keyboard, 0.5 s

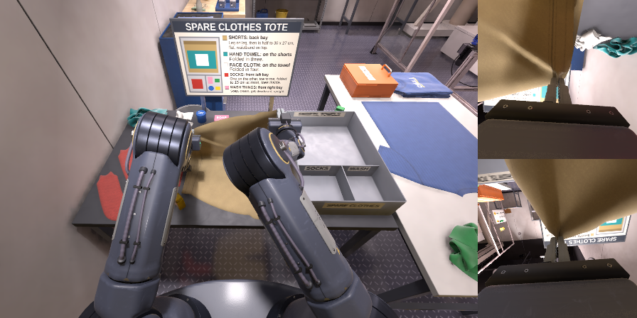R 159 490 665, 1 9 100, -100 0 1, 3. L -202 597 669, 0 31 95, -100 0 1, 4. Base. Head 0 49. Camera 785, 0 75 66, 100 0 0

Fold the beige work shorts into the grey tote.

R> a1 w34 x1 L> a2 w33 z2 B -34 1 -0.3
